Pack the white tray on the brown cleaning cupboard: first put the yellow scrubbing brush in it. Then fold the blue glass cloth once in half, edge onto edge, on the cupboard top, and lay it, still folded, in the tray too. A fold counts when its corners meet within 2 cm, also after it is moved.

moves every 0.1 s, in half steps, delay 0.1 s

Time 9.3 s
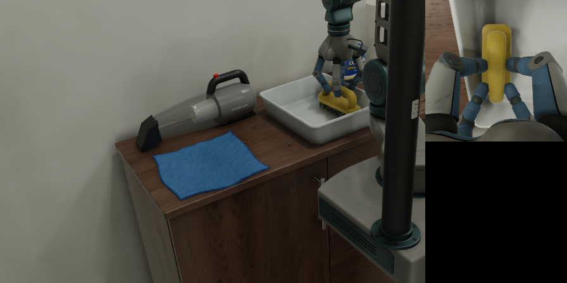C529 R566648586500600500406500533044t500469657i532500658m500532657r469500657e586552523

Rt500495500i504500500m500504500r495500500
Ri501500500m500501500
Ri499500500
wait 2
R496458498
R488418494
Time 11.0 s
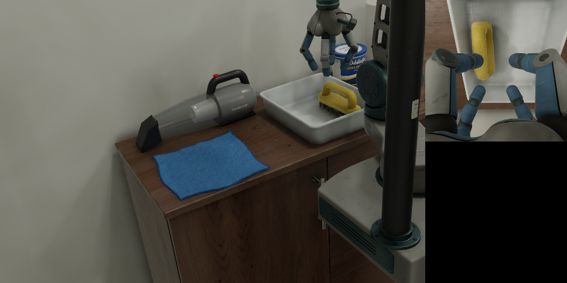C529 R559628582500600500406500533065t500458659i544500659m500542659r456500660e586553515

Rt500455497i571500480m500546497r436500484
Rt500469495i551500478m500533495r457500482
Rr472500482
Ri511500491r485500488
Rr493500494
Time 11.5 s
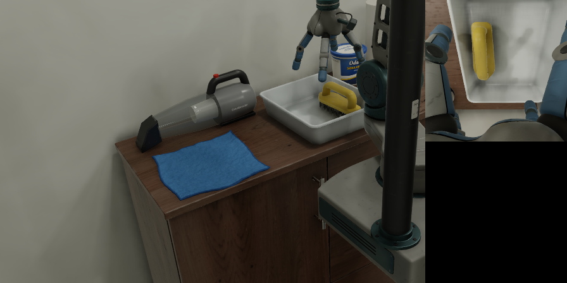C529 R559628582500600500406500533160t500407658i621500641m500592658r381500643e586553516

R493500497t500506500m500495500r497500497
R462504481500494500500t500512500i501500499m500488500
R427508463500486500500t500512500r499500499
R406508454500482500500t500511499m500490499
R403508454501482502500t500511500m500490500
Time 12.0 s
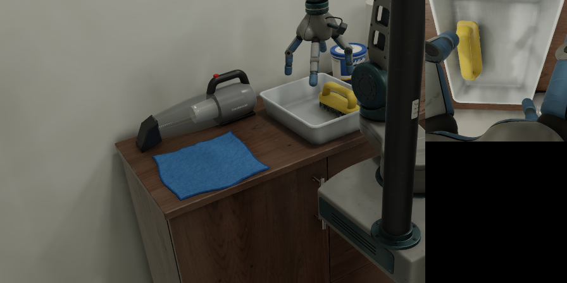C529 R548629577500600500404500527143t500420658i624500638m500582658r376500638e584553515

R406510454501484502500t500512500m500489500
R408510453501484502500t500512500m500489500
R405510452500482503500t500512500m500489500
R405508452500482503500t500512500m500489500
R406508454498482501500t500512500m500489500
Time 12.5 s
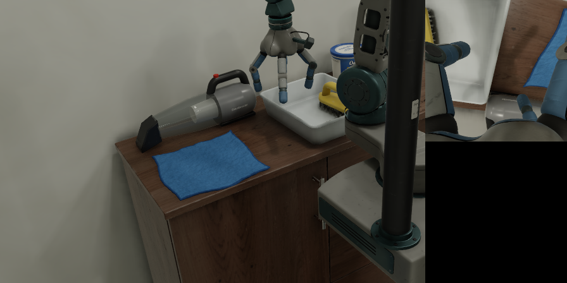C529 R523632564499600501401499511109t500439658i624500638m500566658r376500638e577553515

R406510454498482501500t500512500m500489500
R406510454500482503500t500512500m500489500
R405508452501482502500t500512500m500488500
R405508452501482502500t500512500m500488500
R406510454500482503500t500512500m500487500
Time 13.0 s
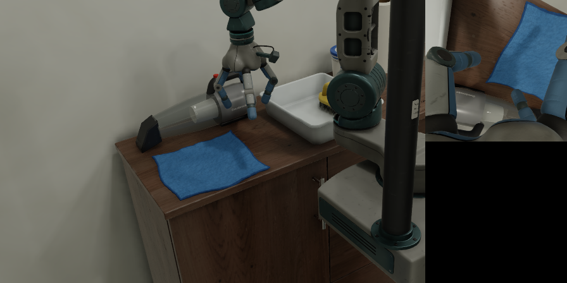C529 R497634551499600501400499494073t500458658i624500638m500550658r376500638e562552518

R406510454500482503500t500512500m500487500
R406510454501482502500t500506500m500487500
R405514452501482502500
R406518454500484503500t500505499i499500501m500494498r501500501
R408526457500484503500t500502500i499500500m500495500r500500499
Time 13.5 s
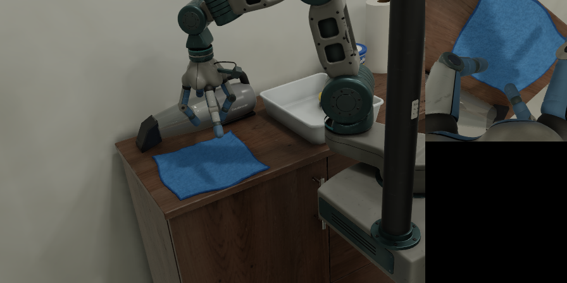C529 R472637538498600500402498478043t500470658i624500638m500532658r376500638e542554518

R412536459501482504500t500503499i499500501m500494498r501500501
R416544462502482503500t500499500i501500499m500497500r499500499
R422548467501484502500
R434544473500486503500
R451536479500490503500
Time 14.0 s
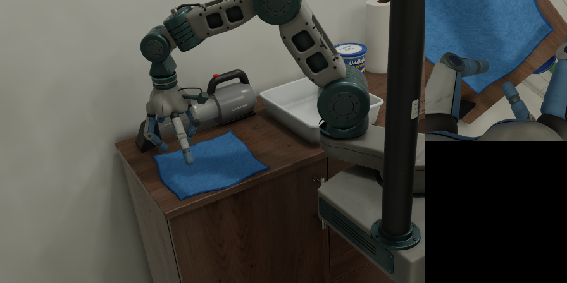C529 R449648528497600500407498463036t500472657i624500638m500527657r376500638e521561515

R473520490500494503500
R490506497
hold
hold
R493524497500500497500
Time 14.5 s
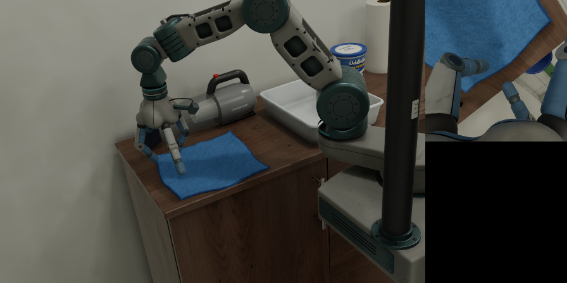C529 R444652526496600500409496460036t500472657i625500638m500527657r376500638e514564515

R487546495500502497500
R485550493500502497500
R492540496500502497500
R497532500500502497500
R497526500
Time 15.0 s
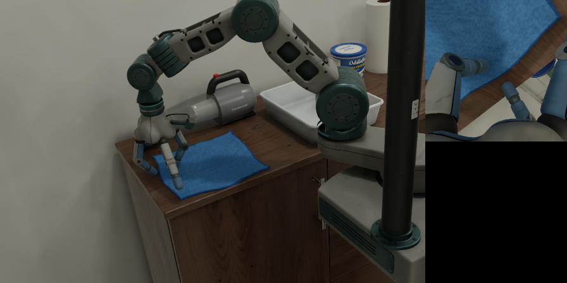C529 R441662525499600500408499461036t500472657i625500638m500527657r376500638e508568514

R500514500
R500504500500500500500
Rt500504500m500496500
R500502500
Rm500496500
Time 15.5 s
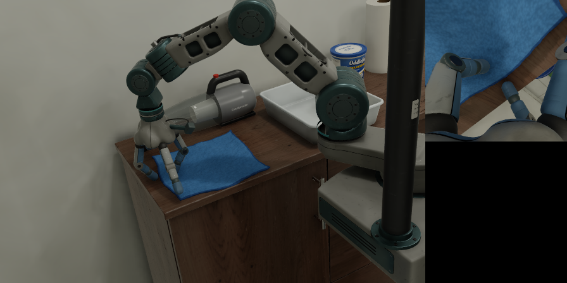C529 R441664525500600500408500461033t500474657i625500638m500526657r376500638e506570514

Rt500504500m500496500
Rm500496500
Rt500504500m500496500
Rt500503500m500496500
Rt500503500m500496500
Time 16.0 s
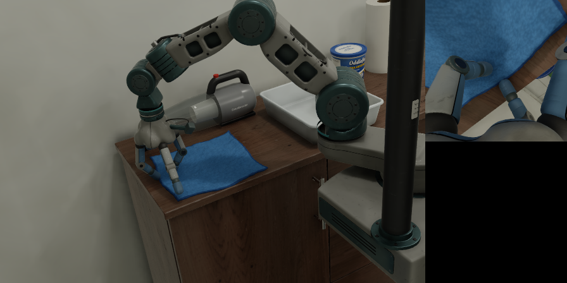C529 R441664525500600500408500461020t500480657i625500638m500519657r376500638e507570514

Rt500503501m500496500
Rt500503501m500496500
Rt500504500m500495500
Rt500505500m500495500
Rt500505500m500495500
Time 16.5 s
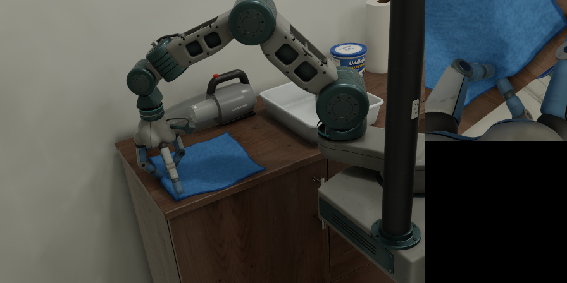C529 R441664525500600500408500461009t500485657i625500638m500513657r376500638e507570514

Rt500505500m500495500
Rt500505500m500495500
Rt500505500m500495500
Rt500500499m500494500
Rt500503499m500496498
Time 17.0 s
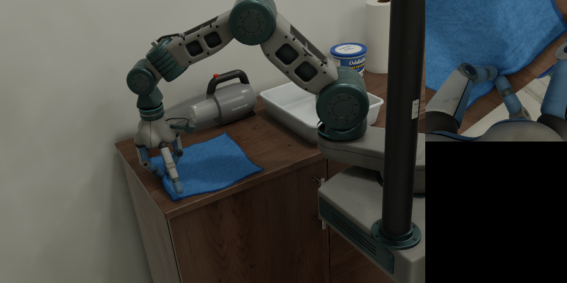C529 R441664525500600500408500461001t500489658i625500638m500510659r376500638e507570514

Rt500507497i498500501m500491495r502500502
Rt500511495i495500504m500487492r506500506
Rt500511495i493500506m500484491r507500506
Ri493500505r507500506
Ri493500505r507500505
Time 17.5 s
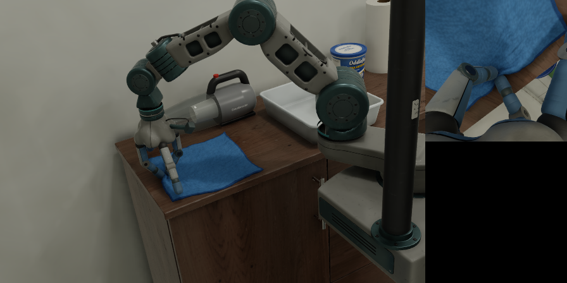C529 R441664525500600500408500461001t500490658i618500643m500510659r382500643e507570514

Ri493500505r507500505
Ri493500505r507500505
R500504500498500501500i493500505r507500505
R504496502493500515500i493500504r507500505
R508488504488500528500i493500504r506500504
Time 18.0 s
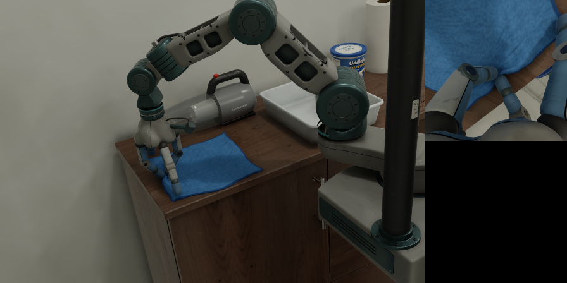C529 R441664525498600500408498461001t500490658i609500650m500510659r391500650e507570514

R512482504486500535500i493500504r503500502
R512480504484500536500r500500499
R513482505484500536500i495500503r499500499
R515484507484500536500i495500502r501500500
R516488506484500536500r505500502
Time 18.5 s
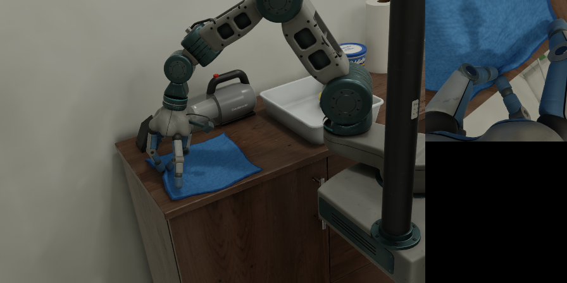C529 R444659526464592486415462464000t500491658i599500655m500510659r395500652e526561523

R516490506484500536500i498500501
R516492508484500536500r505500503
R517494507484498536500r504500502
R521496509484498536500
R525496511484500536500
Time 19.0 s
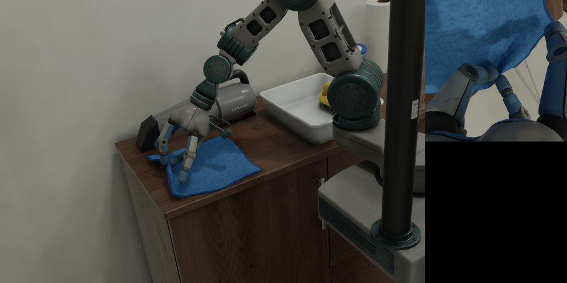C529 R447657527437573474433432471000t500491658i597500656m500510659r402500656e536559532

R533496516484500536500
R544494520486500535500t500510495
R555494525488500528500
R561494528491500521500
R564496528495498513500
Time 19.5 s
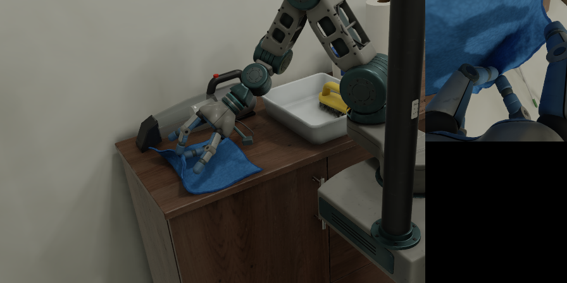C529 R459655532420550467454413481000t500491658i597500656m500511659r403500656e544564547

R560500526496498505500
R536500513
R512500504
hold
R500500500500500500500
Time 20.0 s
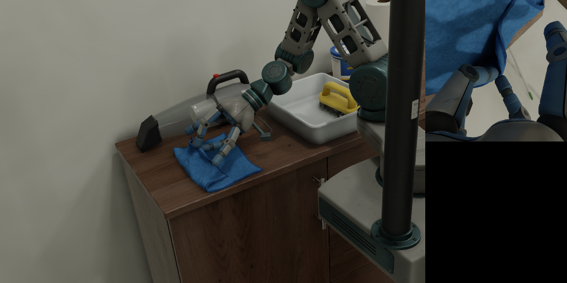C529 R467654536419547466456412482000t500491658i597500656m500511659r403500656e550565551

hold
hold
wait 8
R526500513502500499500
R553500523502500496500
R567498528503500490500
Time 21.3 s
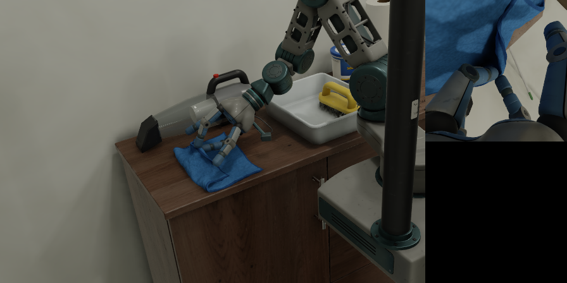C529 R471655537419548466456412481000t500491658i597500656m500511659r403500656e554564552

R562498525506500484500
R547500518510500476500e553470460
R535500514512498469500e539468445
R525500511514500465500e526470440
R519502509515500462500
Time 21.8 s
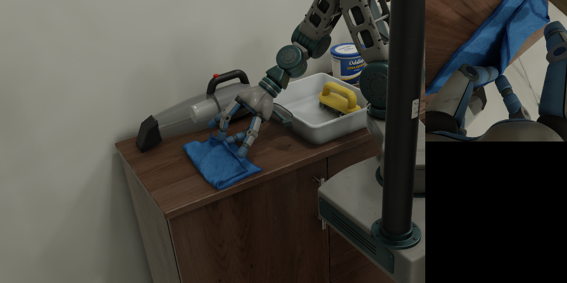C529 R485655543430566471440424474000t500491658i597500656m500511659r403500656e566557542

R517502507515500462500
R515504507516500464500
R512508506516500464500
R511510505516500464500
R507514503515500462500
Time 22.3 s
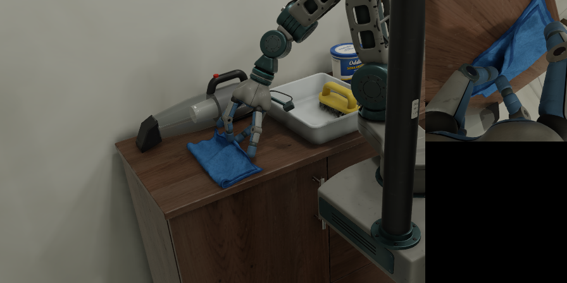C529 R489656545453586480421449467000t500491658i597500656m500510659r403500656e566554533

R502516499515500462500
R497522500516500464500
R496524498516500467500
R496516498509500479500
hold
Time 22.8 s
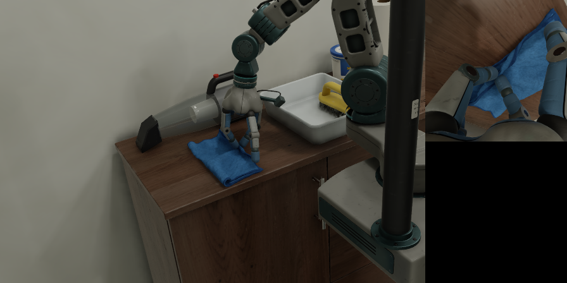C529 R491662546485599494409484462001t500491658i597500656m500510659r403500656e554554528

hold
hold
hold
hold
R503502505504500492500
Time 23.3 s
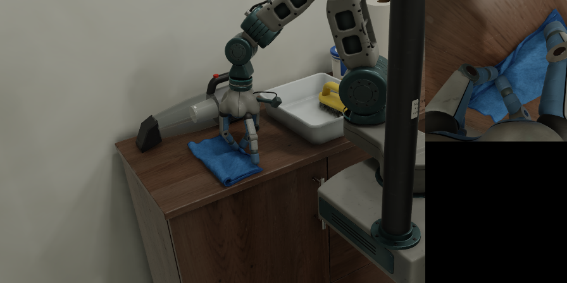C529 R491662546487599495409486462001t500491658i597500656m500510659r403500656e553555528

R506504508505500487500
R505502507505500489500t500504496i507500497m500490493r493500496
R502500503502500496500t500494498i515500492m500503497r482500490
Rt500487499i523500485m500512498r482500489
R500500500t500486501i519500487m500515500r486500490
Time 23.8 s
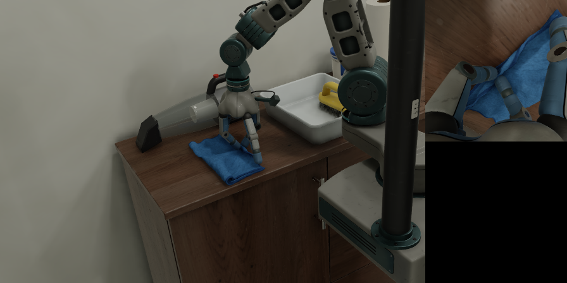C529 R492663547493600498408493461004t500488656i607500651m500511657r392500650e551555528

Rt500491501m500511501r488500491
Ri506500494r491500492
hold
hold
hold
R502478499500502500500
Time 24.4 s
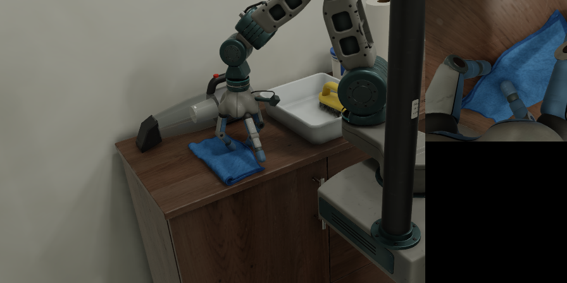C529 R492663547493600498408493461029t500476658i624500638m500524658r376500638e551555528

R503456500499506498500
R505450497499518498500
R504458492500528497500
R502460486500534497500
R503462483499534496500
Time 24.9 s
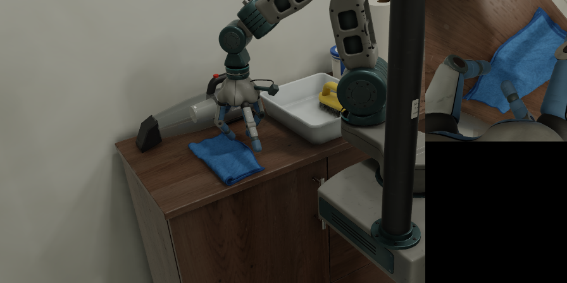C529 R493653546494600498404494473029t500476658i624500638m500524658r376500638e556553525

R506464481499534496500
R505466477499534496500
R504466475499534496500
R504468475500534497500
R505470472500532497500
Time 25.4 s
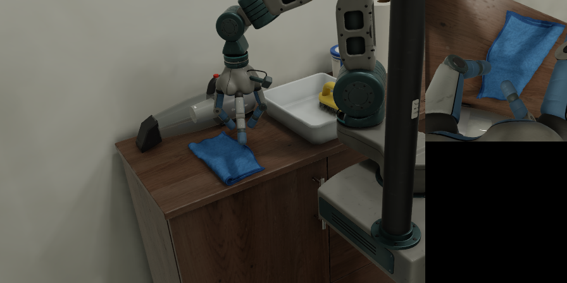C529 R494643541497600500400497505029t500476658i624500638m500524658r376500638e560552520

R508472470499532496500
R505472469499534496500
R505474472500532497500
R503484480499518498500
R503496493499506498500
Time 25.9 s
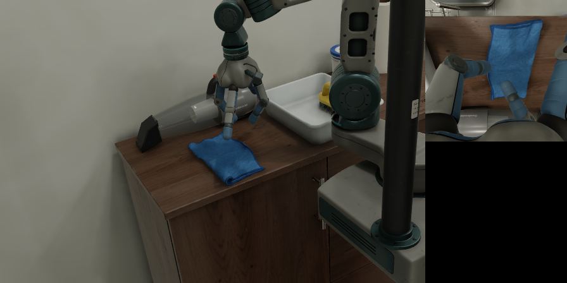C529 R496636533499600501407499536029t500476658i624500638m500524658r376500638e564552516

hold
hold
hold
Rt500490503i496500503m500510503r504500503
Rt500468507i486500511m500532507r514500511
Rt500451504i477500516m500554503r523500516
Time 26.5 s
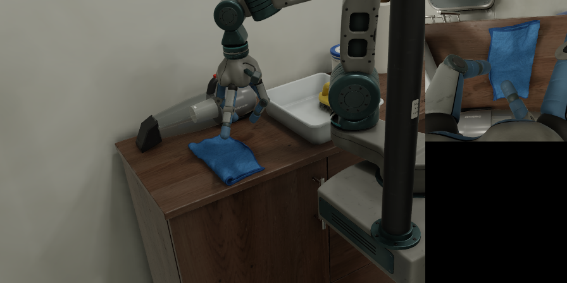C529 R496635532500600500408500538033t500474658i623500639m500526658r377500639e564552516

Rt500445496i475500515m500557496r525500515
Rt500462493i481500510m500541493r519500510
hold
Ri496500502
hold
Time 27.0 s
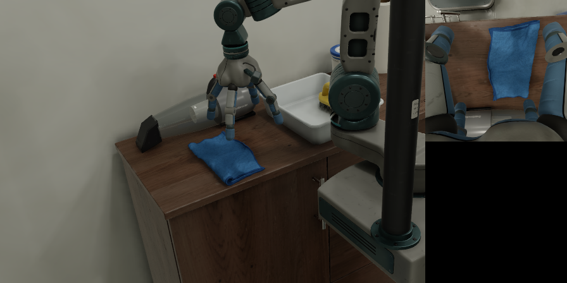C529 R496635532500600500408500538160t500408658i594500657m500592658r406500657e564552516

R498500501t500505500i494500500m500494500r506500500
R491506509t500512500i488500500m500488500r512500500
R483512517t500512500i489500500m500488500r512500500
R481516521t500511500i489500500m500489500r511500500
R482516523t500511500i489500500m500489500r511500500
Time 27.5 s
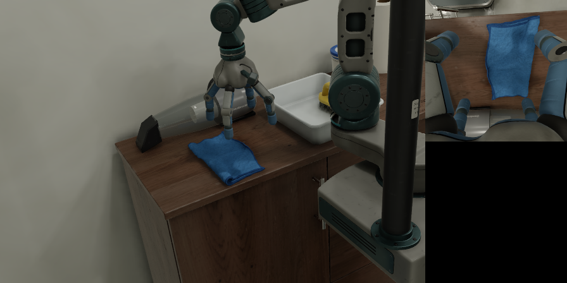C529 R493637535500600500408500538139t500421658i581500658m500579658r420500658e560552517

R481514521t500511500i490500500m500489500r511500500
R481514521t500511500i490500500m500489500r511500500
R481516521t500511500i490500500m500489500r511500500
R481516521t500511500i490500500m500489500r511500500
R481516521t500511500i490500500m500489500r511500500
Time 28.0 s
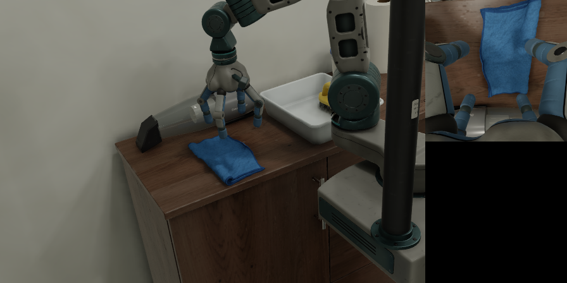C529 R488642541500600500408500538105t500439658i566500658m500563658r436500658e552553520

R482514523t500512500i489500500m500489500r511500500
R482514523t500512500i489500500m500489500r512500500
R481516521t500512500i489500500m500488500r512500500
R481516521t500513499i488500499m500487499r512500499
R481516521t500506499i487500499m500487499r513500499
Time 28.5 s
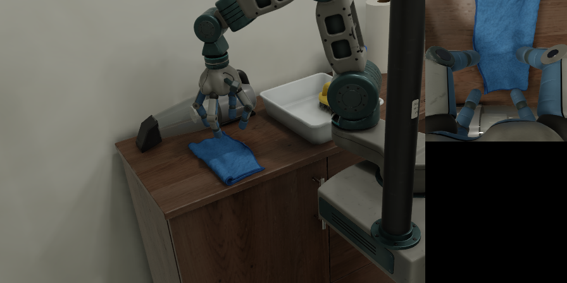C529 R483645546500600500408500538073t500456658i551500658m500548658r451500658e547554522

R482518520t500506500i487500500m500494500r511500500
R481518518i494500500m500495500r505500500
R484520519i495500500m500496500r504500500
R486522518t500502499i496500499m500495499r504500499
R488526514t500505499i491500498m500491498r509500498
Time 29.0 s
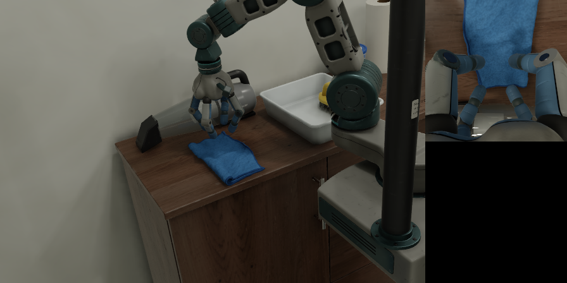C529 R478651552500600500408500538053t500464657i537500657m500536657r464500657e539557526

R491528509t500501500i498500500m500499500r501500500
R495530503t500499501r498500501
R501534502
R500532500
R502530499
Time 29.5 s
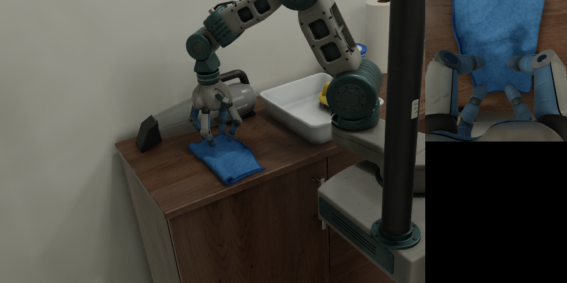C529 R477659553500600500408500538051t500465658i535500657m500535657r465500657e535559528

R502524499
R500518500
R500510500
hold
hold
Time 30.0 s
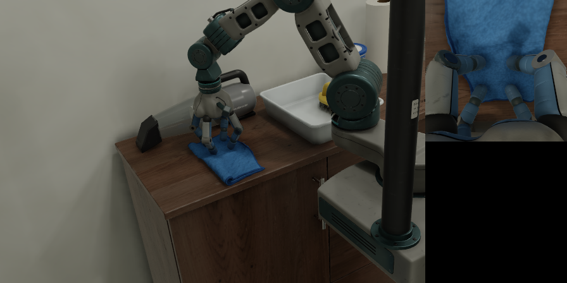C529 R477664553500600500408500538051t500465658i535500657m500535657r465500658e533560529

Rt500506500i495500500m500496500r505500500
hold
Rt500506500i495500500m500496500r505500500
Rt500506500i495500500m500496500r505500500
Rt500506500i495500500m500496500r505500500
Rt500506499i495500500m500496500r505500500
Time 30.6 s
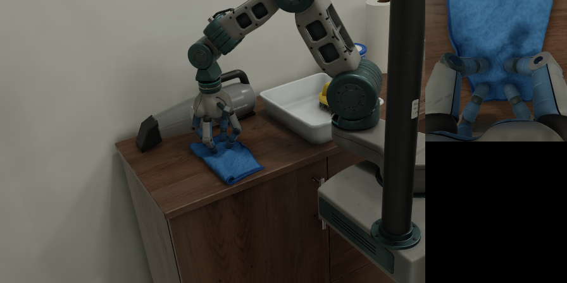C529 R477664553500600500408500538038t500473658i529500657m500530657r471500658e533560529

Rt500506499i495500500m500495500r506500500
Rt500506500i495500500r506500500
Ri495500500m500495500r506500500
Rt500505500i495500500m500495500r506500500
Rt500506500i495500500m500495500r506500500
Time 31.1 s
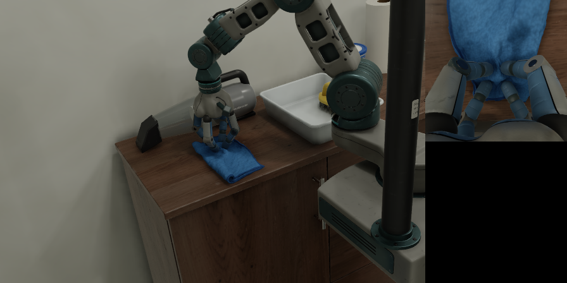C529 R477664553500600500408500538025t500481658i522500658m500525657r478500658e533560529

Rt500506500i495500500m500495500r506500500
Rt500506500i495500500m500495500r506500500
Rt500506499i494500500m500495500r507500499
Rt500507499i494500500m500494500r508500499
Rt500502499i493500499m500494500r503500499
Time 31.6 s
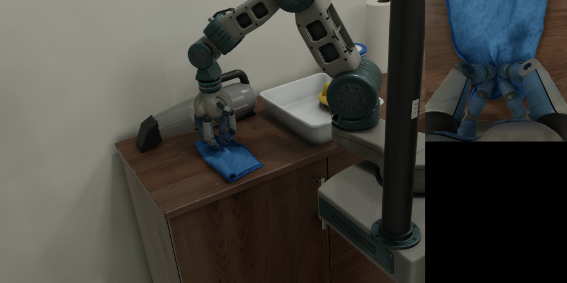C529 R477663553500600500408500538012t500487659i516500659m500518658r484500659e533560529

Ri492500498m500493499r503500498
Ri495500498m500492499
Rt500506497i492500496m500493496r508500496
Rt500509496i487500494m500489494r513500495
Rt500512494i483500491m500485491r517500492
Ri483500491r517500492
hold
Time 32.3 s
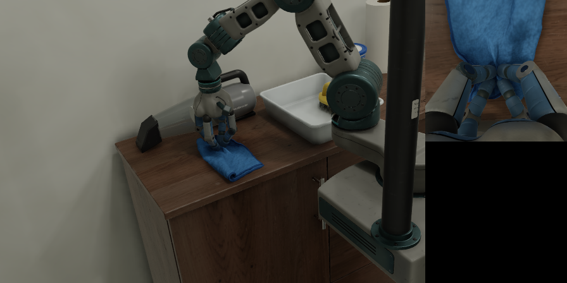C529 R477663553500600500408500538008t500488659i515500659m500515658r485500659e533560529

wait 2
R502476496
R505446489
R509424481
R510414476
R511408470
